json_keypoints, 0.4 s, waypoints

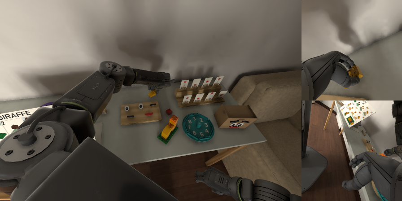R 264 -121 846, -1 0 -100, 7 100 0, 47, tips 13 9 104, 20 68 105, 5 69 105, -9 34 55, -18 32 50. L 623 311 812, 0 1 -100, -41 -91 -1, 26, tips 13 -18 104, 20 -57 105, 6 -57 105, -8 -35 48, -18 -35 43. Base. Head 31 50. Camera 120 40 1406, 55 33 -77, 52 -86 0
{"right": {"points": [264.5, -121.8, 966.4, 261.2, -154.5, 846.3, 266.2, -88.1, 846.5], "thumb": [12.6, 9.4, 104.2], "index": [19.9, 68.3, 105.4], "middle": [5.5, 68.9, 105.0], "ring": [-8.5, 34.2, 55.3], "little": [-18.2, 32.3, 49.6]}, "left": {"points": [623.3, 310.6, 932.4, 613.8, 290.3, 812.2, 632.9, 332.4, 812.5], "thumb": [12.6, -18.3, 104.2], "index": [20.4, -56.8, 105.3], "middle": [5.8, -57.3, 104.9], "ring": [-8.2, -35.0, 48.0], "little": [-18.5, -35.0, 43.0]}, "base": [0.0, 0.0, 0.000], "head": [0.541, 0.878]}

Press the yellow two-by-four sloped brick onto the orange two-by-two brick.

{"right": {"points": [264.6, -121.9, 966.4, 261.3, -154.6, 846.3, 266.3, -88.2, 846.5], "thumb": [13.0, 8.6, 104.3], "index": [19.8, 68.0, 105.5], "middle": [5.4, 69.0, 105.0], "ring": [-8.5, 34.2, 55.4], "little": [-17.9, 32.3, 49.6]}, "left": {"points": [608.8, 257.2, 951.4, 597.6, 246.5, 831.4, 619.1, 269.0, 831.4], "thumb": [15.4, -41.6, 97.2], "index": [18.8, -45.0, 102.1], "middle": [5.1, -46.2, 100.9], "ring": [-8.2, -36.1, 46.9], "little": [-18.3, -35.2, 42.4]}}
